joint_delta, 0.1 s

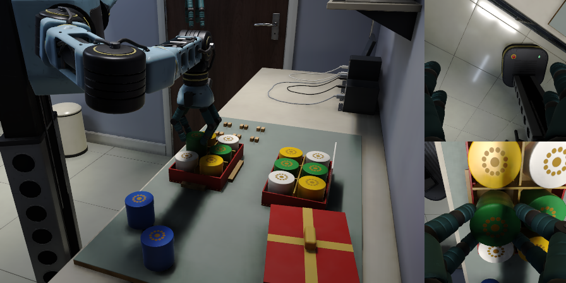R joints 78 68 -83 134 84 -91 95, 351 -221 99, -1 -2 -100, 87 -50 0, 38, tips 19 -27 130, 19 27 131, -19 26 131, -19 -26 131. L joints 148 62 -126 107 118 -99 129, 413 298 306, 0 0 -100, 0 -100 0, 112, tips 19 66 131, 19 -66 131, -19 -66 131, -19 66 131. Torso joints 699. Base. Camera 256 -1043 475, 15 89 -43, 99 -16 0

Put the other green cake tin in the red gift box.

R475499483495465524498485t500512497i500479494m500480494r500520494 B500500500
